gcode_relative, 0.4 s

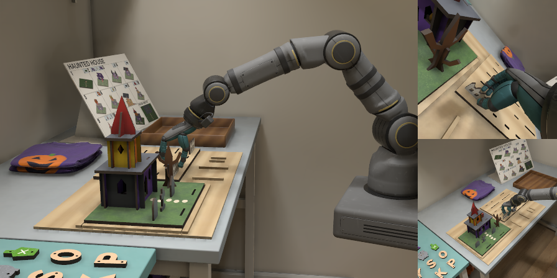R 570 250 43, 0 0 -100, 96 28 0, 16, tips 12 25 104, 18 54 106, 3 54 105. Base. Camera -58 1367 415, 42 -88 -23, -90 -43 -1

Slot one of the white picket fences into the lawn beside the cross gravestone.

G91 G1 X-0.1 Y0.0 Z-0.9 A0.0 B0.0 C0.0 S10.0
M100 (thumb) 0.0 4.8 0.0
M100 (index) 0.0 -4.3 0.1
M100 (middle) 0.0 -4.4 0.0
